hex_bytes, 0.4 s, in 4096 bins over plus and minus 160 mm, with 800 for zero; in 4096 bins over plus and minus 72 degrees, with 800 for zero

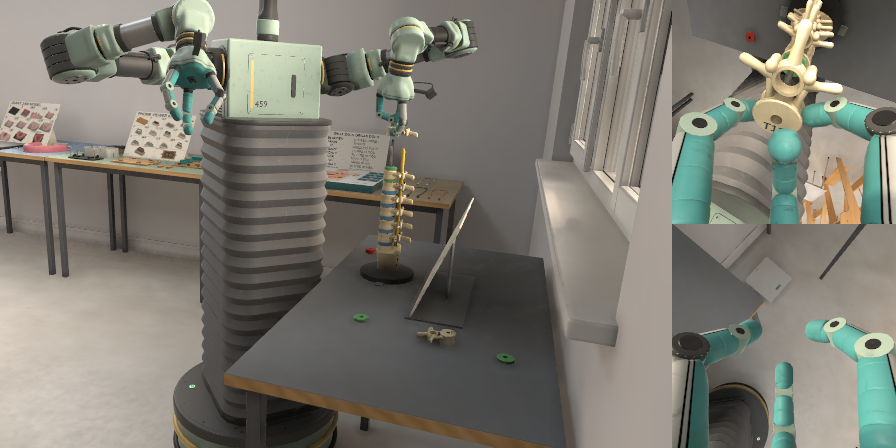R -266 88 1065, 13 81 -58, -98 20 5, 44, tips 0 -30 147, 26 15 147, -26 15 147. L 141 124 1478, -10 97 23, 44 25 -87, 33, tips 0 25 136, 23 -17 148, 18 11 95. Base. Camera 523, 1 25 97, 100 -5 0

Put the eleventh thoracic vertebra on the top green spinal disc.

7FE7FC7FE800800800B0880080080080080080080080080080B8188758018077FDDE6800800800800800800800800800800800800
